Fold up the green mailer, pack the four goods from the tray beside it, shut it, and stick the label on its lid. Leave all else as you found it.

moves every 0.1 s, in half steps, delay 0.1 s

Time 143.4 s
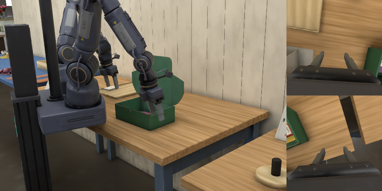C515 R515599541519598509543500410060e464474535 L457601687515598514570500428067e408479698

L518498608
L513498613502498501500
L501498611e475514526
L492496613
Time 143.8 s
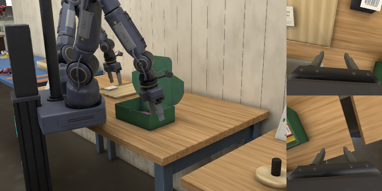C515 R515600541519598509543500410060e464474535 L460601711514598514571500429067e403482703

L484498610501498498500
L474498609
L463498604502498501500
L454500599502498501500
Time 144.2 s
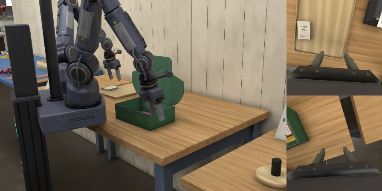C515 R515599541519598509543500410060e464474535 L455601735514598515572500430067e397485707

L452506598
L464514602e476536536
L480518605502498501500e485548548
L485522608
